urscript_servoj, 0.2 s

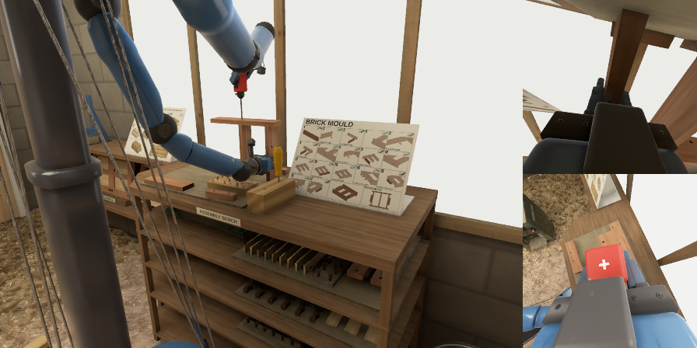R joints -35 61 50 36 -83 -51, 602 313 415, -1 71 -71, 100 2 0, 46. L joints -13 13 48 -133 -38 -40, 666 186 106, 97 24 0, -24 97 0, 22. Torso joints 770. Base. Camera -261 -782 455, 63 72 -30, 74 -67 -3
servoj([-0.6146, 1.0699, 0.8675, 0.6316, -1.4525, -0.8940]) # right
rq_move(130) # right
servoj([-0.2192, 0.2302, 0.8441, -2.3260, -0.6642, -0.6936]) # left
rq_move(195) # left
set_torso([0.770])
set_base([0.000, 0.000, 0.0000])

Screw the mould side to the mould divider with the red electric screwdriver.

servoj([-0.6158, 1.0642, 0.8315, 0.6243, -1.4184, -0.9055]) # right
rq_move(156) # right
servoj([-0.2211, 0.2438, 0.8239, -2.3080, -0.6736, -0.7110]) # left
rq_move(255) # left
set_base([0.000, 0.000, -0.0002])
